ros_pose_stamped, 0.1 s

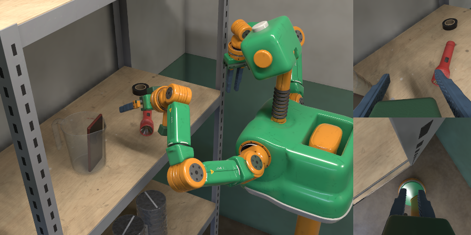R 274 -182 62, 13 -10 -99, -64 -76 -1, 20. L 421 177 136, 78 -29 -56, -49 -84 -24, 80. Camera -247 1095 847, 42 -72 -55, -87 -49 -2
right_pose: {position: {x: 0.2741, y: -0.1818, z: 0.0623}, orientation: {x: 0.936, y: -0.342, z: 0.077, w: 0.025}}
right_gripper: {position: 0.0197}
left_pose: {position: {x: 0.4212, y: 0.1766, z: 0.1356}, orientation: {x: 0.836, y: -0.284, z: 0.469, w: 0.013}}
left_gripper: {position: 0.0800}

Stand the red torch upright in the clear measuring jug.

right_pose: {position: {x: 0.2744, y: -0.1818, z: 0.0623}, orientation: {x: 0.936, y: -0.342, z: 0.076, w: 0.024}}
left_pose: {position: {x: 0.4249, y: 0.1539, z: 0.1128}, orientation: {x: 0.848, y: -0.352, z: 0.391, w: 0.056}}
